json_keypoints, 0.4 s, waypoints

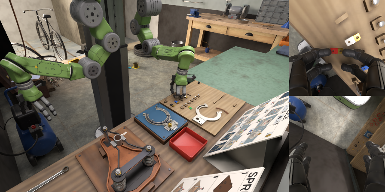R 69 -525 845, 0 0 -100, 87 50 0, 126, tips 18 -74 147, 18 74 147, -18 74 147, -18 -74 147. L 405 120 812, -5 -7 -100, 82 -57 0, 21, tips 18 18 131, 18 -19 131, -18 -17 131, -18 17 131. Base. Camera 838 -564 1365, -59 57 -58, 69 72 1
{"right": {"points": [69.2, -525.0, 964.8, 5.7, -561.3, 844.9, 132.2, -488.1, 844.8], "thumb": [18.4, -73.8, 146.7], "index": [18.4, 73.7, 146.7], "middle": [-18.4, 73.7, 146.7], "ring": [-18.4, -73.7, 146.7]}, "left": {"points": [410.5, 128.6, 931.7, 421.8, 107.9, 812.3, 388.0, 131.3, 812.1], "thumb": [18.4, 18.0, 131.0], "index": [18.4, -19.0, 131.1], "middle": [-18.4, -17.4, 130.7], "ring": [-18.4, 17.4, 130.5]}, "base": [0.0, 0.0, 0.000]}

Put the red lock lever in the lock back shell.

{"right": {"points": [69.2, -524.9, 964.9, 5.6, -561.2, 845.0, 132.1, -488.0, 844.8]}, "left": {"points": [411.7, 127.5, 935.9, 416.7, 111.2, 816.4, 395.3, 126.0, 816.3], "thumb": [18.4, 14.9, 129.2], "index": [18.4, -13.0, 128.1], "middle": [-18.4, -12.7, 128.8], "ring": [-18.4, 12.7, 128.7]}, "base": [0.0, 0.1, 0.000]}
